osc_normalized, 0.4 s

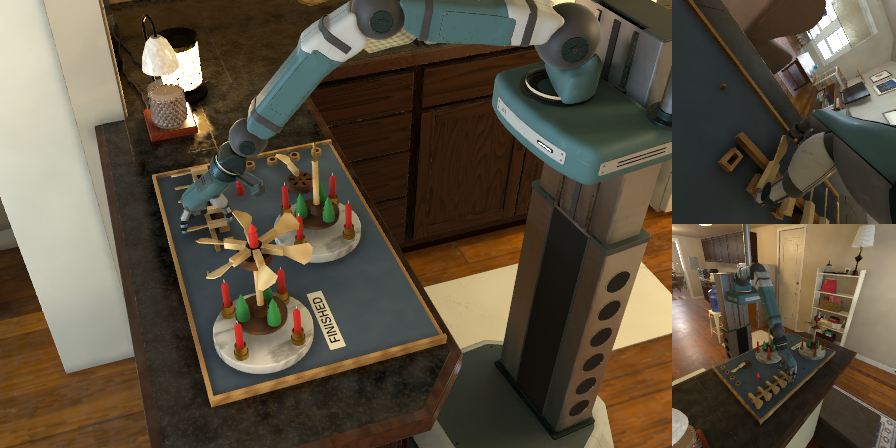R 701 -264 956, -7 -21 -98, 99 -10 -5, 54, tips 15 -1 125, 16 94 126, 7 43 68. Base. Camera 955 994 2008, -31 -70 -65, -91 41 -1

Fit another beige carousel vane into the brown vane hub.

[-0.013, -0.003, 0.118, 0.000, 0.000, 0.000, 0.18, 0.000, 0.000, 0.000, 0.000, 0.000, 0.000, 0.000, 0.000, -0.020, 0.000, 0.000, 0.000]
